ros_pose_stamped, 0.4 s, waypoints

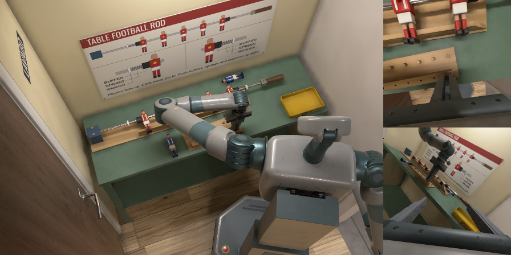R 344 -102 113, 60 79 -12, 73 -48 48, 128. L 408 250 45, 0 0 -100, 47 -89 0, 12. Base. Camera -530 317 1791, 46 8 -89, 15 -99 -1
right_pose: {position: {x: 0.3445, y: -0.1016, z: 0.1134}, orientation: {x: -0.566, y: -0.489, z: -0.649, w: 0.139}}
right_gripper: {position: 0.1280}
left_pose: {position: {x: 0.4079, y: 0.2499, z: 0.0453}, orientation: {x: 0.971, y: 0.240, z: -0.001, w: 0.000}}
left_gripper: {position: 0.0116}
base: {forward: 0.0000, left: 0.0000, turn_left: 0.000}

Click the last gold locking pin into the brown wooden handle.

right_pose: {position: {x: 0.3444, y: -0.1015, z: 0.1136}, orientation: {x: -0.566, y: -0.489, z: -0.649, w: 0.139}}
left_pose: {position: {x: 0.4494, y: 0.2317, z: 0.0902}, orientation: {x: 0.971, y: 0.239, z: 0.001, w: 0.001}}
left_gripper: {position: 0.0000}
base: {forward: 0.0000, left: -0.0001, turn_left: 0.000}
